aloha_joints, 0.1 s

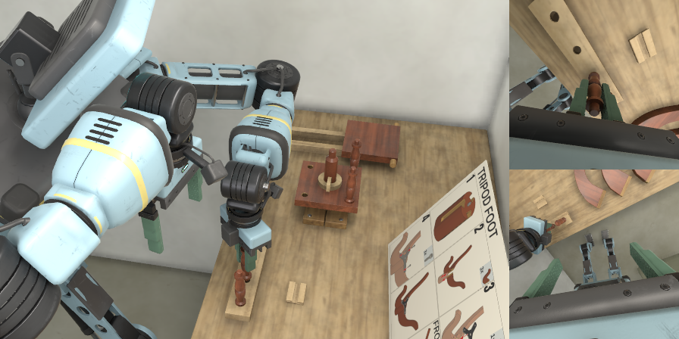R joints 146 21 -83 107 -58 98 -90, 363 -39 359, 0 0 -100, 0 -100 0, 110. L joints 104 42 -88 126 79 -90 141, 388 152 78, 0 0 -100, 84 -54 1, 20. Torso joints 412. Base. Camera 745 -603 1018, -31 70 -64, 91 40 0
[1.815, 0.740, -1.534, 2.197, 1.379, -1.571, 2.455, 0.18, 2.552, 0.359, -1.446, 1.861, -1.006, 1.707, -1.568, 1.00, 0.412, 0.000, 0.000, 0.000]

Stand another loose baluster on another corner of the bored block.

[1.850, 0.803, -1.495, 2.221, 1.439, -1.599, 2.414, 0.01, 2.552, 0.358, -1.446, 1.861, -1.006, 1.707, -1.567, 1.00, 0.412, 0.000, 0.000, 0.000]
